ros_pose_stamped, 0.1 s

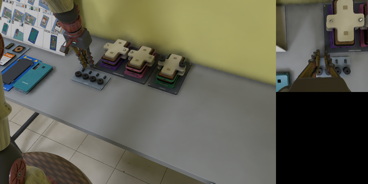R 591 315 34, 19 3 -98, 15 -99 0, 15. Base. Camera 23 -338 744, 56 39 -73, 56 -83 -2
pose: {position: {x: 0.5908, y: 0.3154, z: 0.0339}, orientation: {x: -0.992, y: -0.073, z: -0.098, w: 0.008}}
gripper: {position: 0.0150}
base: {forward: 0.0000, left: 0.0000, turn_left: 0.000}

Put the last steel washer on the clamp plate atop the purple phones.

pose: {position: {x: 0.5897, y: 0.3156, z: 0.0329}, orientation: {x: -0.992, y: -0.072, z: -0.099, w: 0.008}}
base: {forward: 0.0001, left: 0.0000, turn_left: 0.000}
